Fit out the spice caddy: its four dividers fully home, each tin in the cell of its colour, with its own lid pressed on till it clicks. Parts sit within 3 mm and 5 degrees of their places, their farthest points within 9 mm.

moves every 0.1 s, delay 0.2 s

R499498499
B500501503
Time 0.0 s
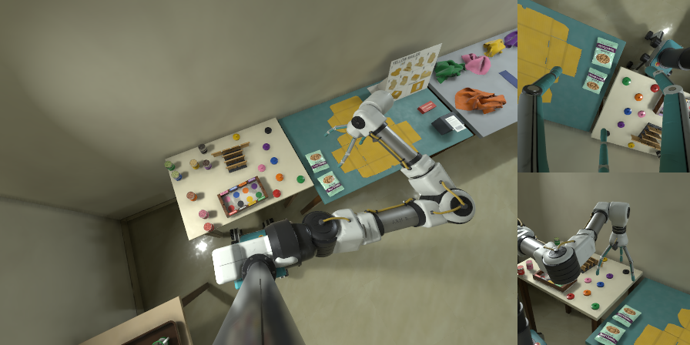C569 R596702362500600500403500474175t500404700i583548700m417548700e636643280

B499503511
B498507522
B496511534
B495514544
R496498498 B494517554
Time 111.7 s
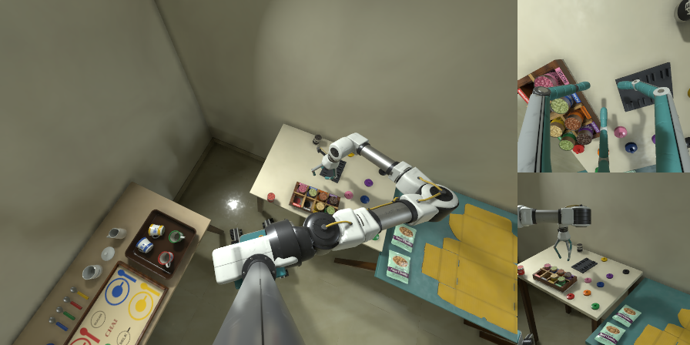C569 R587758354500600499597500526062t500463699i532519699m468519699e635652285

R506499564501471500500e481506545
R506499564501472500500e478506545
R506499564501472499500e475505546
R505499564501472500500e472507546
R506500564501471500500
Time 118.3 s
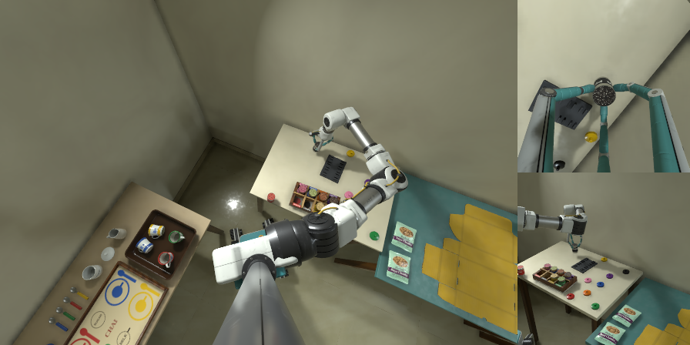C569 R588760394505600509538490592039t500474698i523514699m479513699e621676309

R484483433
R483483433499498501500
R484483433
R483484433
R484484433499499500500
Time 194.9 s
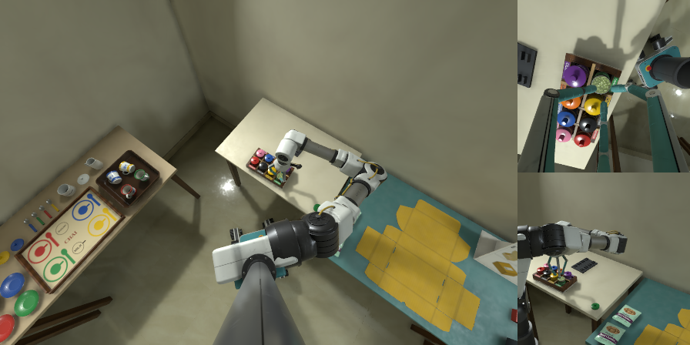C569 R527757348500600500429500429033t500477700i520512699m480512699e613685317

R554509458
R553509457
R553509457
R553510458
R554510458
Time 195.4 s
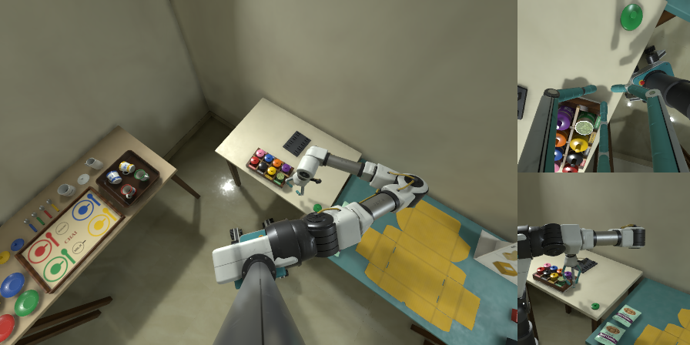C569 R552762329500600500429500429033t500477700i520512699m480512699e630664297

R554511458e505436464
R552512459
R543514466
R532516474
R518512485
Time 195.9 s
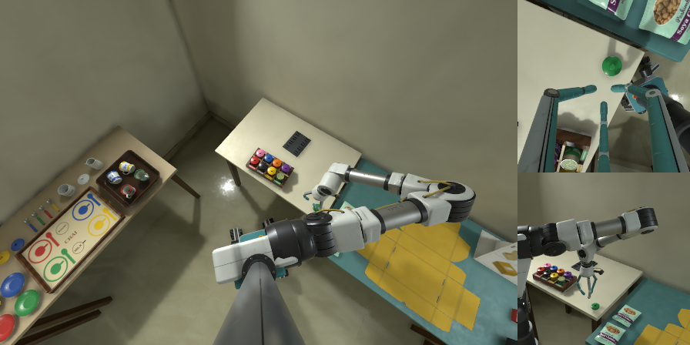C569 R575767312500600500429500429033t500477700i520512699m480512699e635637282

hold
hold
hold
hold
hold
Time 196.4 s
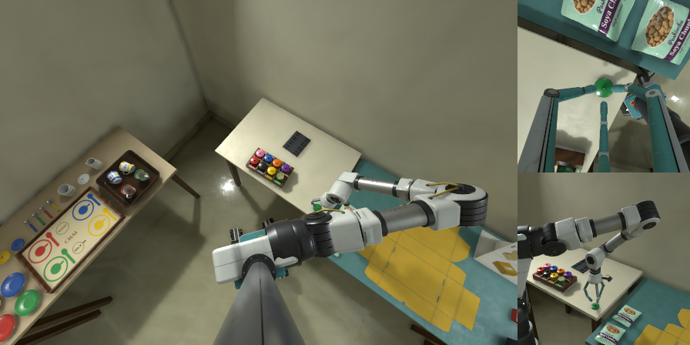C569 R584772306500600500429500429033t500477700i520512699m480512699e635631279

hold
hold
R498500500
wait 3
R498506499t500503500i498499500m502499500
R498513499t500506500i496498500m504498500
R498517499m504498500
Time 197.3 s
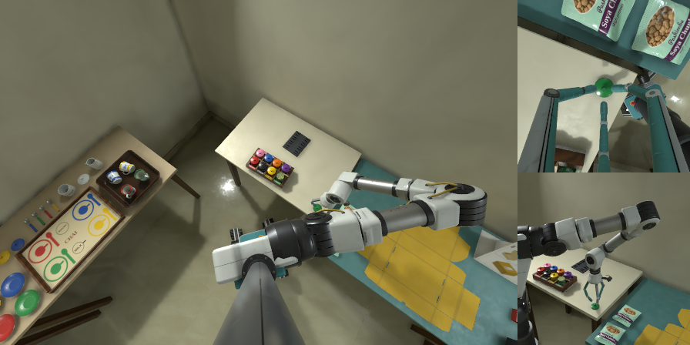C569 R583772306500600500429500429033t500477700i520512699m480512699e635632279

R498515499t500506500i496498500m504498500
R499511499t500505500i496498500m504498500
R499507499t500506500i496498500m503498500
Rt500505500i496498500m503497500
R499501499t500506500i497498500m503498500
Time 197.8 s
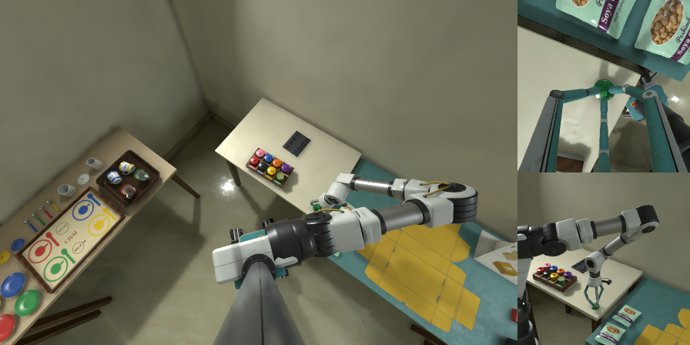C569 R583778306500600500429500429019t500486700i514509699m486508699e635637281

Rt500505500i501500500m504498500
R497499499t500501500i499499500m501500500
R493491502t500505498i491495497m507495497
R487482508t500510496i485491495m514491494
R475473518t500511495i485491494m515491493
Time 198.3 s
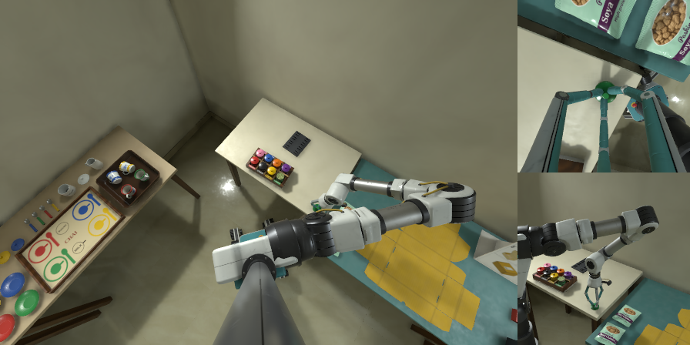C569 R583778306500600500429500429011t500492700i513508700m489507700e635638282

R465470527i486492494
R456471533i485492494m515492494
R453473536t500510496
R452475537t500511496m516492494
R451475537i484491493
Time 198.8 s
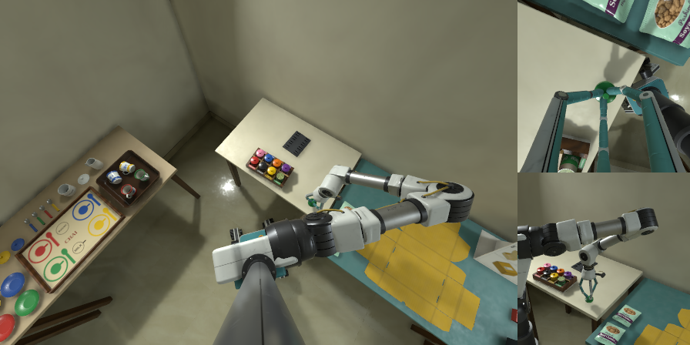C569 R573769314500600500429500429008t500493699i511506699m490505699e635641284

R451476538m516491493
R451476538i483491493m517491493
R451477538
R451477538
R450479537
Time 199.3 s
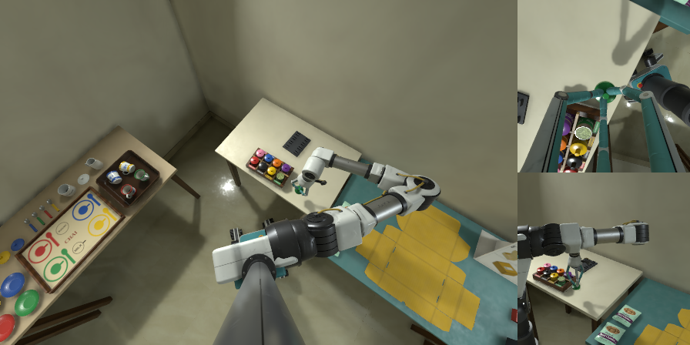C569 R555760328500600500429500429007t500494699i511506699m490505699e631662297

R452481536
R459488530
R469495523
R482499512
R491500505
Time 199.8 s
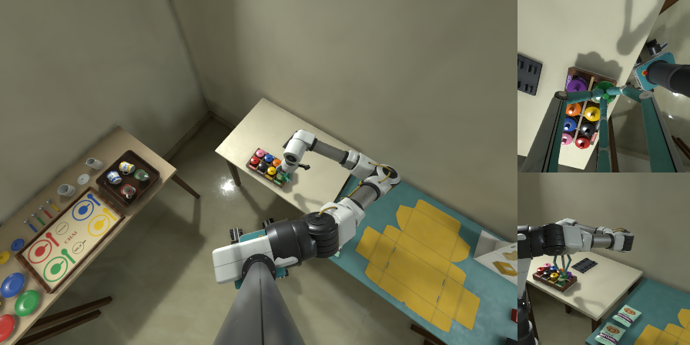C569 R534751345500600499429500429007t500494699i511506699m490505699e616681315

hold
hold
hold
hold
Ri482492493
R501499498
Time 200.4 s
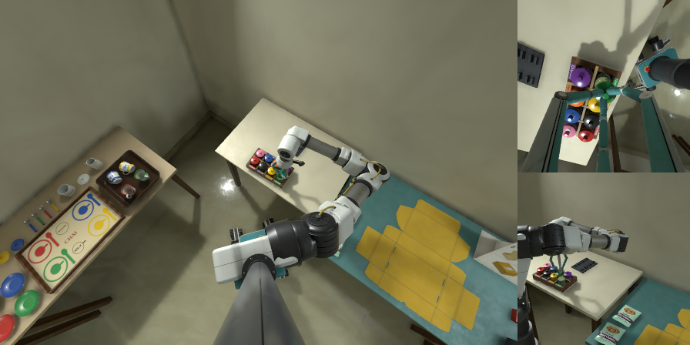C569 R529751349500600500429500429007t500494699i511506699m490505699e612684319

hold
hold
hold
hold
R501506500
R502514501
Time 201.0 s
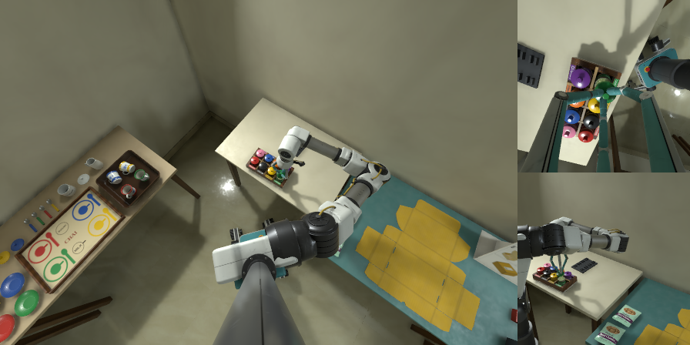C569 R530752349500600500429500429007t500494699i510507699m490505699e612684318

R502521501m518492492
R501522501
R499519499
R499515499
R499513499
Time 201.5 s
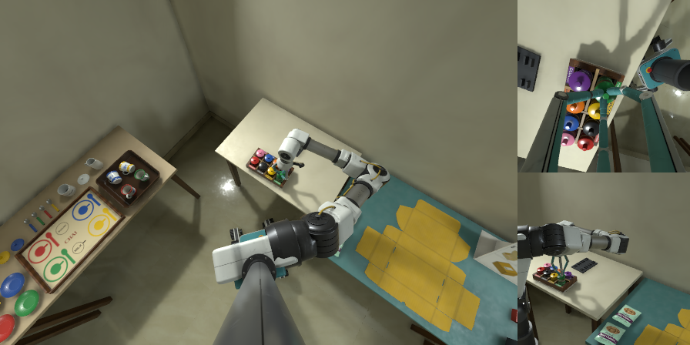C569 R530758349500600500429500429007t500494699i511507699m490505699e613685317

R500513499e503499498
R499513498
R499516498t499510496m517493493
R500516498t500512496i484490494m516491494
hold
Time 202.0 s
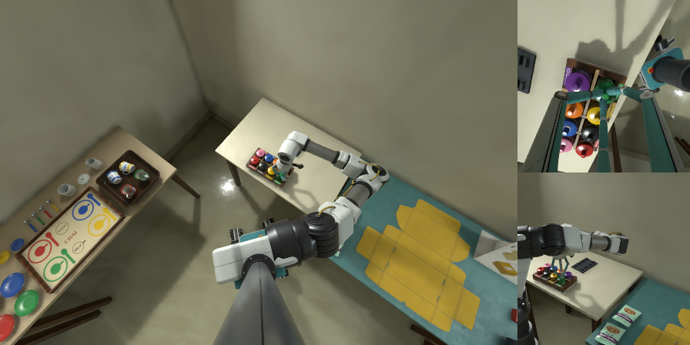C569 R530762350500600500429500429007t500494698i510507698m490505698e613686318

hold
hold
R500510498t500506498i492495498m508496498
R500506498t500499500i500500501m500500501
R500503498i501501500m499500500
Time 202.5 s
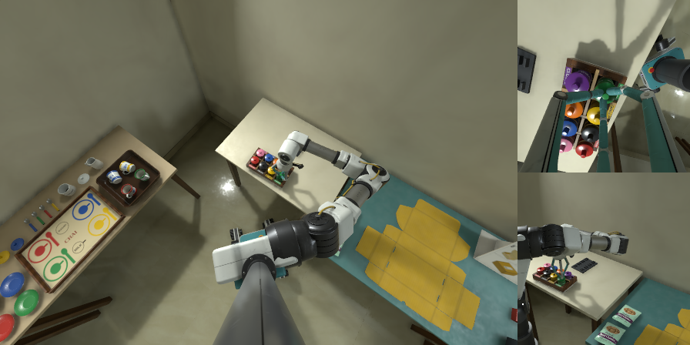C569 R531762351500600501429500429007t500494698i510507698m490505698e613686319

R500501498t500498500i502501500m498501500
R500499498t500498500i502502500m498502500
R500496498t500497501i503502501m498502501
R499491498t500486502i510505502m491506502
R499484498t500478502i515508502m484510502
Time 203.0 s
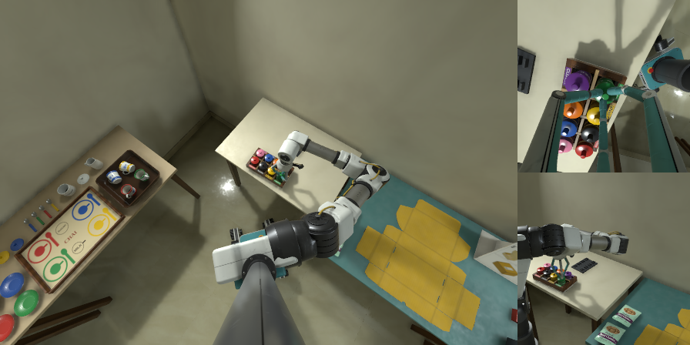C569 R531762350500600500429500429011t500492697i512507697m488506697e613685317

R498473499t500479501i516509501m483510501
R497464501t500483500i515509500m485509500
R493455505t500485500i515509500m487508500
R489450511t500489500i510506500
R483449517i504502500
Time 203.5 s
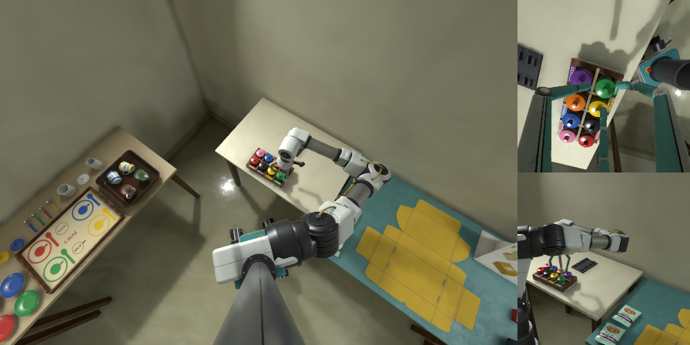C569 R530753350500600500429500429065t500462700i534520699m466519699e613683318

R480452521
R481460519i499499500
R484470515e486489518
R490481509
hold
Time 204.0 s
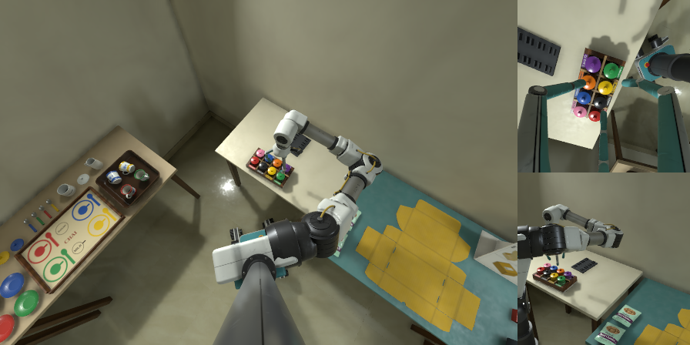C569 R524734357500600500429500429080t500454700i540523699m460523699e605681327

hold
hold
hold
hold
hold
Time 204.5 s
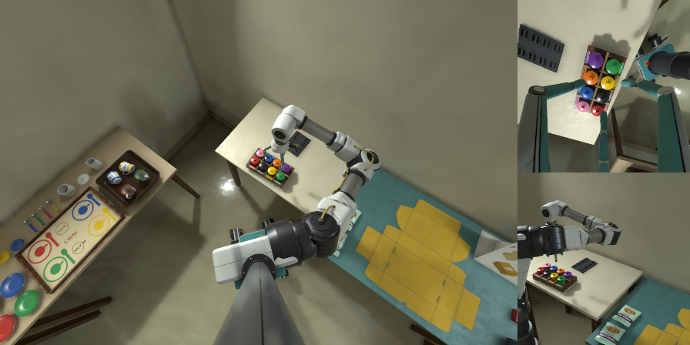C569 R522731359500600500429500429080t500454700i540523699m460523699e603679330

hold
hold
hold
hold
hold
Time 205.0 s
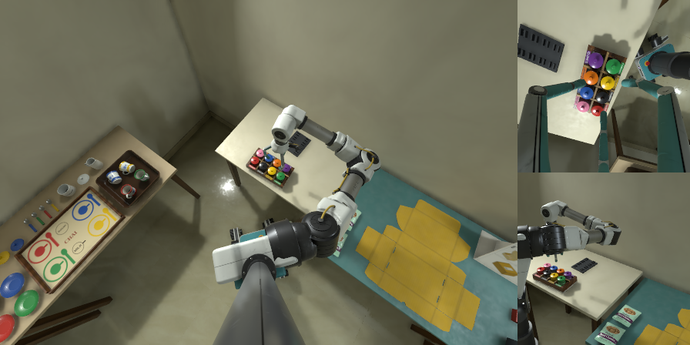C569 R522731359500600500429500429080t500454700i540523699m460523699e603679330

done
